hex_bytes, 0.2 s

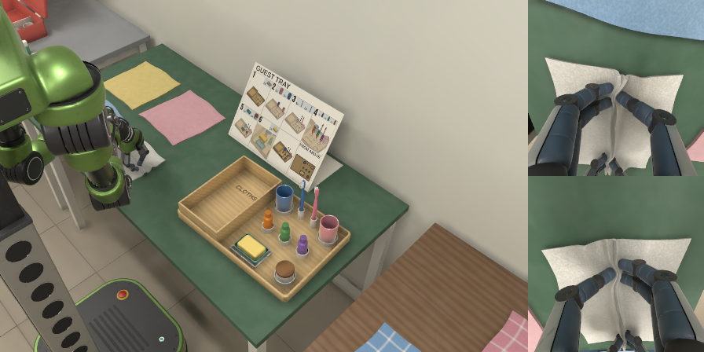R -454 1292 1296, 0 100 0, -71 -1 -70, 3, tips 0 -9 143, 12 11 145, -12 11 145. L -574 1291 1416, 0 100 0, 71 -1 71, 3, tips 0 9 143, 12 -12 145, -12 -11 145. Base. Camera 1312, 0 72 69, 100 0 0

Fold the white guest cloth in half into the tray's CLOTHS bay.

800800796800800800FFF80080080080080080080080080080080079B800800800FFF8008008008008008008008167F4800800800
